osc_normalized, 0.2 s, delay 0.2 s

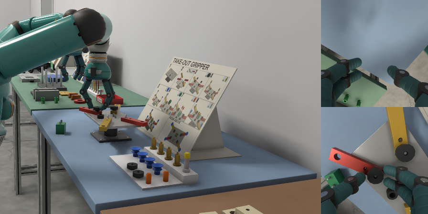R 448 1 951, 0 1 -100, 87 -50 -1, 28, tips 0 -23 145, 12 23 146, -12 22 146. L 392 334 1005, 0 0 -100, -78 -63 0, 41, tips 0 30 145, 12 -29 146, -12 -29 146. Base. Camera 250 -1367 1217, 29 94 -19, 96 -29 5

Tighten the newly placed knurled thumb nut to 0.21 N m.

[0.002, -0.008, 0.002, 0.002, 0.004, 0.676, 0.53, 0.000, 0.000, 0.000, 0.000, 0.000, 0.000, 0.000, 0.000, 0.000, 0.000, 0.000, 0.000, 0.000, 0.000, 0.000, 0.35, 0.000, 0.000, 0.000, 0.000, 0.000, 0.000, 0.000, 0.000, 0.000, 0.000, 0.000, 0.000]
